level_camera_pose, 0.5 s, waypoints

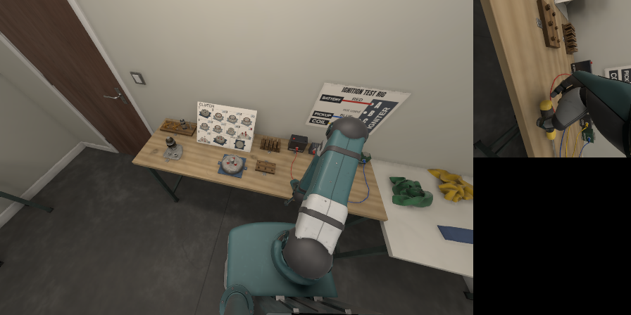R 366 881 393, 47 88 0, -11 6 99, 35, tips 15 12 125, 15 82 126, 6 44 74. Base. Head 1 54. Camera 925, 0 81 59, 100 0 0
R591720348547588500489506599035t500500500i500500500m500500500 B500500500 E500500

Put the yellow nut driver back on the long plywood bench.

R585695345543590494483514598035 E499500
